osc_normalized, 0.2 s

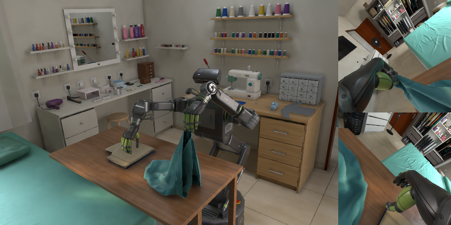R 643 -139 940, 0 0 -100, 98 19 0, 60, tips 15 9 125, 21 84 125, 4 85 125, -13 85 121, -28 87 109. L 620 235 1144, 28 -1 -96, -96 -1 -28, 0, tips 15 -42 125, 22 -53 126, 3 -48 124, -12 -46 122, -28 -49 109. Base. Camera 1557 911 1644, -72 -61 -34, -63 78 -5

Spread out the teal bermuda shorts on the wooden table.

[-0.038, -0.003, 0.021, 0.000, 0.000, 0.026, -0.25, 0.000, 0.000, 0.000, 0.000, 0.000, 0.000, 0.000, 0.000, 0.000, 0.000, 0.000, 0.000, 0.000, 0.000, 0.000, -0.075, -0.092, 0.165, 0.010, -0.059, 0.002, 1.00, 0.000, 0.000, 0.000, 0.000, 0.000, 0.000, 0.000, 0.000, 0.000, 0.000, 0.000, 0.000, 0.000, 0.000, 0.000, 0.000, 0.000, 0.000]
